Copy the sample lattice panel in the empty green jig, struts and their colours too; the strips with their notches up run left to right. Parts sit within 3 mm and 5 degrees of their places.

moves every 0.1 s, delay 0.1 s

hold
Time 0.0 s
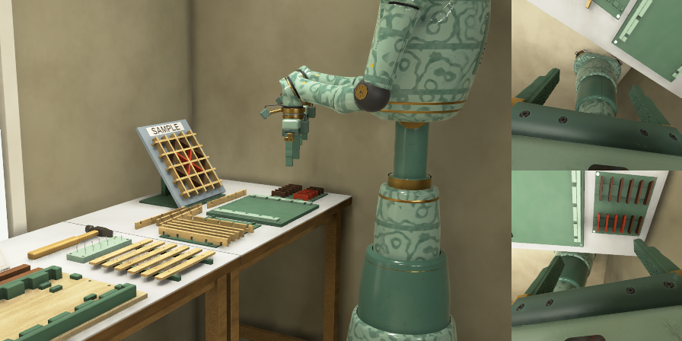C511 R542587823500600500522500598110e606533790 L528587731500600500521500598110e577533676

Re503501505
Re506501513
Re508501517
hold
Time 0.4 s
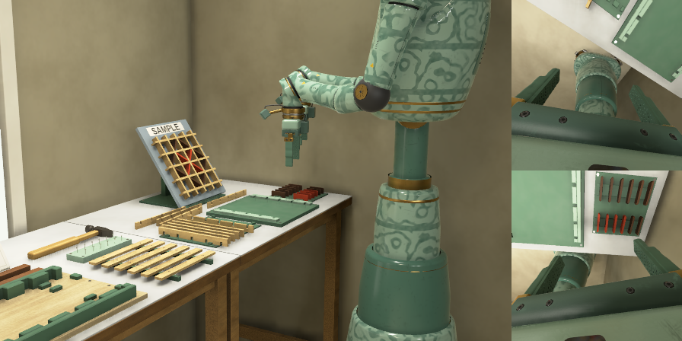C511 R542587823500600500522500598110e608534794 L528587731500600500521500598110e577532676

hold
hold
B500501499
B502503493
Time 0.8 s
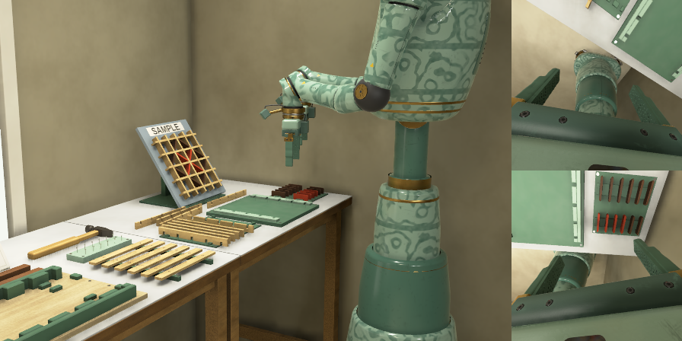C511 R542587823500600500522500598110e608534795 L528587731500600500521500598110e577532676

B506507482
B510512471
B513517460
B516520450
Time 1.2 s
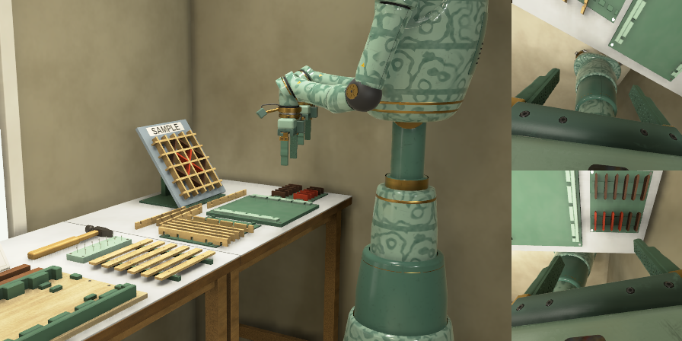C511 R545587825500600500530500595110e609534791 L524587734500600500529500596110e567532676

R500499499 B519524442
B522527435
B525529428
B526530425
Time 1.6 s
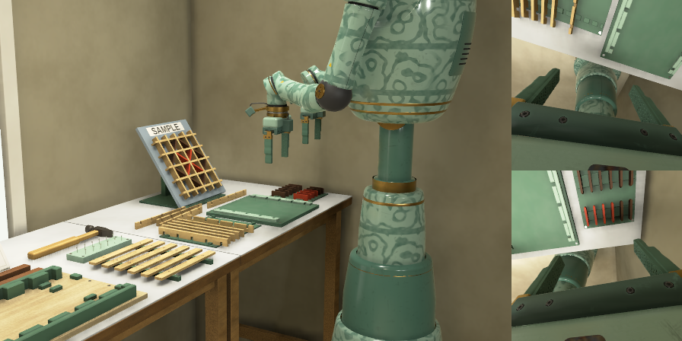C511 R552587829500600500547500588110e609534783 L514587743500600500547500588110e546532678

B527531421
B527531421
B526531423
B525530426
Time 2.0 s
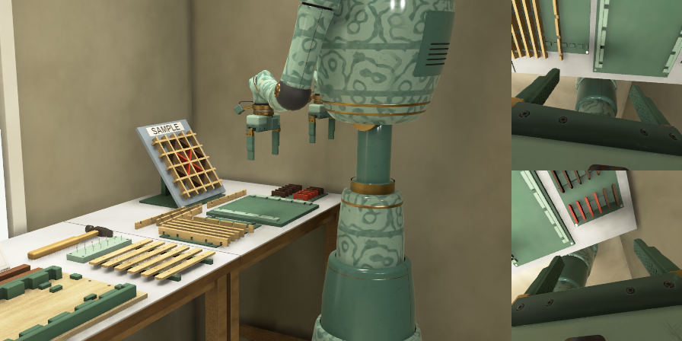C511 R562587831500600500567500574110e606534774 L505587757500600500566500575110e520532686

B523528430
B522526436
B519523444
L501499500 B516520452
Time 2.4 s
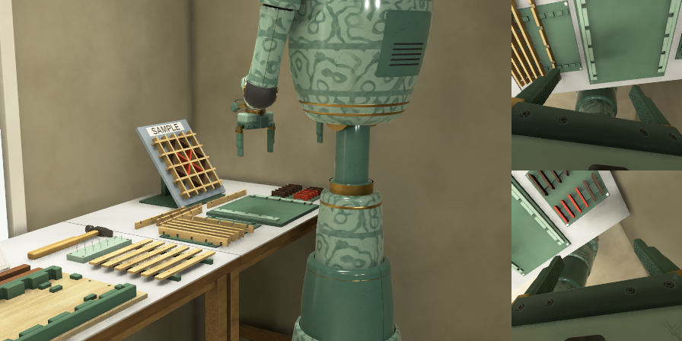C511 R570587831500600500580500560110e603534766 L500587770500600500580500560110e501532697

B512516463
B508511474
B505506485
hold
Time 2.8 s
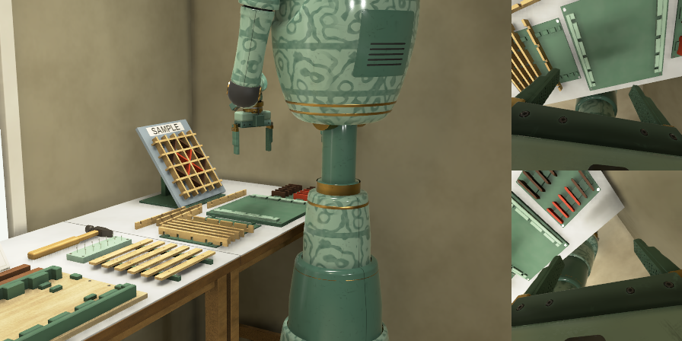C511 R574587830500600500585500553110e601534763 L498587775500600500585500553110e494532703

hold
hold
hold
hold
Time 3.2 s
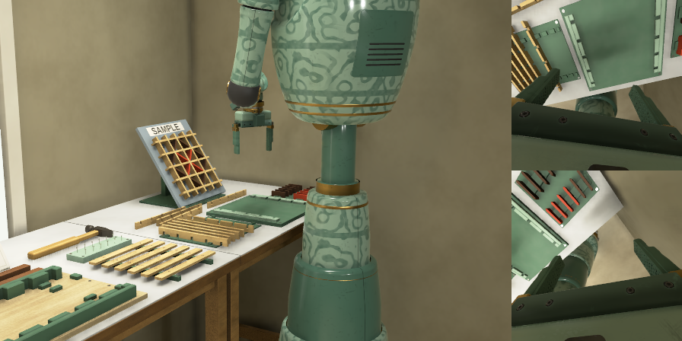C511 R574587831500600500585500553110e601534763 L499587775500600500585500553110e494532703

hold
hold
R501501502502498498460 L499490499500501500460
R501501504505495496460 L495480498500502500460
R500502505508491494460 L486473495500507500460
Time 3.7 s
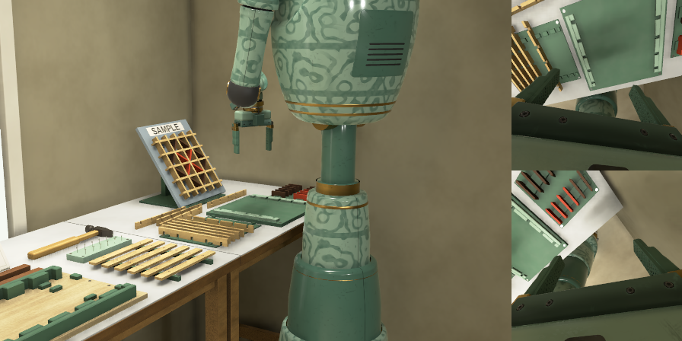C511 R574588831502600502584498555081e600534763 L498584775500600500585500552084e494533702

R499503507510489492460 L476471491500511500460
R498503508511488491460 L468475487500515500460
R497502509511488492486 L464482485499517500485
R495501509511487492500 L461486485499518500500
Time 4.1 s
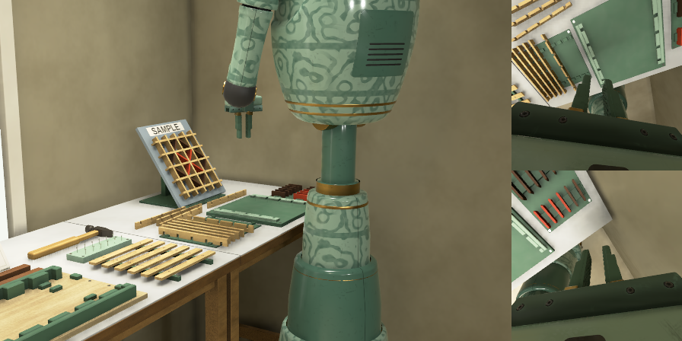C511 R574589835512598517572480566015e600534760 L487573771500600501593500536016e487532698

R493500509511487493500e504501495 L460489485499519500500
R491500509511487493500 L460492485500519500500
R490500509511487494500 L461495485500518500500
R488499508511486494500 L461497485500518500500
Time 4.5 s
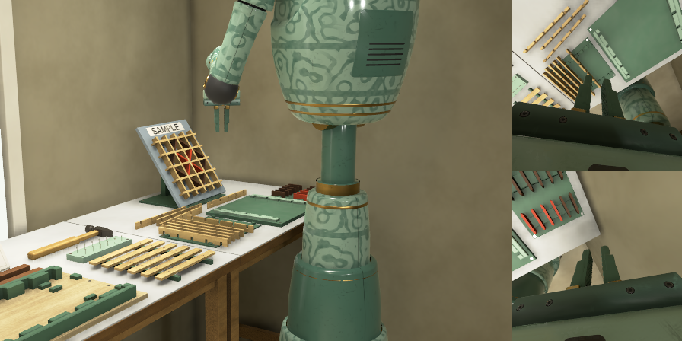C511 R570589839517592536556461574016e600535758 L470569764500600501600500509016e474528692

R486498508511486494500 L460497484500519500500
R483498507511486495500 L461498484500519500500
R482498507511486495500 L460499484499519501500
R480498506510485496500 L461499485500518501500
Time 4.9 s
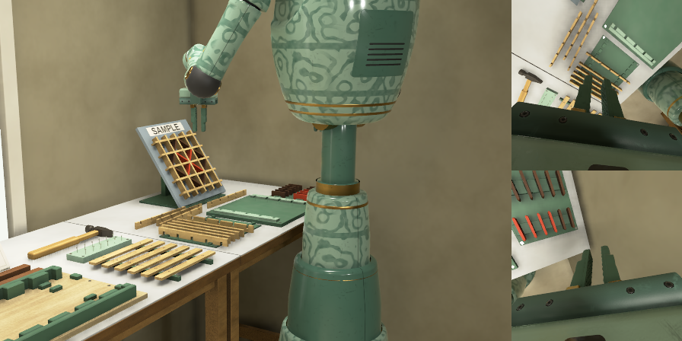C511 R565589842515584552538447576016e601535756 L455568758500600501599500484016e466524687

R479497506510485496500 L464500487500517500500e487491490
R478497505510485496500 L473500489500513500500e492494494
R476497504510485497500 L481499492500509500500
R474496503509485497500e503500504 L491500496500505501500
